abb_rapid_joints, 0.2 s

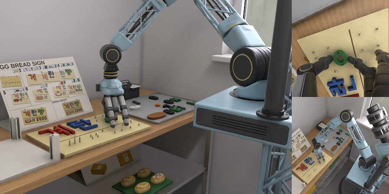R joints 26 47 46 115 -52 42 -98, 641 101 40, 0 0 -100, -88 48 0, 43, tips 0 -34 176, 30 108 169, 0 32 178, -30 109 169. Torso joints 532. Camera -266 1140 490, 55 -80 -25, -82 -58 3
MoveAbsJ [25.8,46.6,46.0,114.9,-52.0,41.9,-98.1], vmax, fine, tool0;
g_MoveTo 42.9;
Set_thumb [0.0,-34.3,175.6];
Set_index [30.3,107.6,169.5];
Set_middle [0.0,31.9,177.9];
Set_ring [-30.3,108.6,169.2];
Set_torso [531.9];

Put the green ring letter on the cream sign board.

g_MoveTo 44.6;
Set_thumb [0.0,-35.8,175.6];
Set_index [30.3,107.7,169.4];
Set_middle [0.0,32.9,177.9];
Set_ring [-30.3,108.3,169.4];
